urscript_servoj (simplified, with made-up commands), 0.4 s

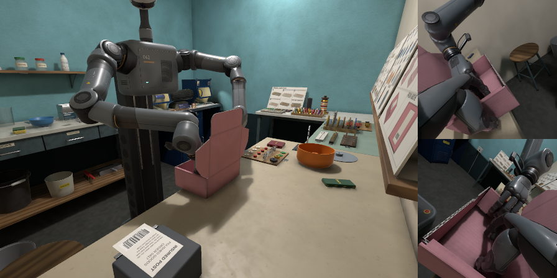R joints 31 42 -41 86 84 -63 -66, 547 -151 839, 6 1 -100, -1 100 1, 50, tips 17 14 123, 27 80 125, 6 80 124, -16 80 121. L joints 78 37 -120 79 -1 21 74, 519 -22 859, 0 -9 -100, -5 99 -9, 49, tips 17 -17 123, 27 -82 124, 6 -85 125, -16 -80 121. Torso joints 747. Base. Camera 962 -663 1204, -59 75 -30, 79 62 -1
right: servoj([0.5338, 0.7361, -0.7226, 1.5016, 1.4682, -1.1081, -1.1553])
right: rq_move(123)
right: set_thumb([0.017, 0.014, 0.123])
right: set_index([0.027, 0.080, 0.125])
right: set_middle([0.006, 0.080, 0.124])
right: set_ring([-0.016, 0.080, 0.121])
left: servoj([1.3679, 0.6491, -2.0861, 1.3779, -0.0240, 0.3609, 1.2892])
left: rq_move(124)
left: set_thumb([0.017, -0.017, 0.123])
left: set_index([0.027, -0.082, 0.124])
left: set_middle([0.006, -0.085, 0.125])
left: set_ring([-0.016, -0.080, 0.121])
set_torso([0.747])
set_base([0.000, 0.000, 0.0000])

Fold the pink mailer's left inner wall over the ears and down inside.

right: servoj([0.5320, 0.7217, -0.7312, 1.4700, 1.4698, -1.1016, -1.1780])
right: rq_move(116)
right: set_thumb([0.017, 0.013, 0.124])
right: set_index([0.027, 0.084, 0.125])
left: servoj([1.4434, 0.5793, -2.1902, 1.3219, -0.0319, 0.3937, 1.3563])
left: rq_move(136)
left: set_thumb([0.017, -0.023, 0.123])
left: set_middle([0.006, -0.085, 0.124])
left: set_ring([-0.016, -0.080, 0.122])
set_torso([0.746])
set_base([0.000, 0.000, -0.0001])
